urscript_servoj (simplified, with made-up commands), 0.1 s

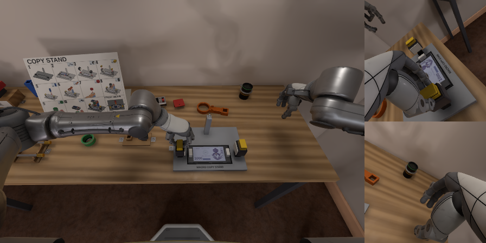R joints 32 84 -47 133 39 -70 80, 554 -384 212, 0 1 -100, 97 -23 0, 46, tips 14 20 134, 26 82 136, 7 82 135, -11 43 71. L joints 52 46 -71 126 64 -52 -3, 464 8 110, 1 -2 -100, 0 100 -2, 23, tips 15 -30 134, 25 -69 135, 7 -69 135, -11 -47 60. Torso joints 783. Base. Head 0 52. Camera 131 -2 675, 62 0 -79, 0 -100 0
right: servoj([0.5516, 1.4621, -0.8197, 2.3226, 0.6819, -1.2206, 1.4044])
right: rq_move(143)
right: set_thumb([0.014, 0.020, 0.134])
right: set_index([0.026, 0.082, 0.136])
right: set_middle([0.007, 0.082, 0.135])
right: set_ring([-0.011, 0.043, 0.071])
left: servoj([0.9106, 0.7980, -1.2429, 2.2061, 1.1099, -0.9116, -0.0448])
left: rq_move(199)
left: set_thumb([0.015, -0.030, 0.134])
left: set_index([0.025, -0.069, 0.135])
left: set_middle([0.007, -0.069, 0.135])
left: set_ring([-0.011, -0.047, 0.060])
set_torso([0.783])
set_base([0.000, 0.000, 0.0000])
set_head([-0.0002, 0.9005])

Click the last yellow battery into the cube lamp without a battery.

right: servoj([0.5516, 1.4623, -0.8197, 2.3238, 0.6812, -1.2214, 1.4052])
right: rq_move(142)
right: set_ring([-0.011, 0.044, 0.071])
left: servoj([0.9212, 0.8278, -1.2195, 2.2283, 1.1253, -0.9210, -0.0147])
left: rq_move(179)
left: set_thumb([0.015, -0.025, 0.134])
left: set_index([0.025, -0.075, 0.135])
left: set_middle([0.007, -0.076, 0.135])
left: set_ring([-0.011, -0.046, 0.062])
set_base([0.000, 0.000, -0.0004])
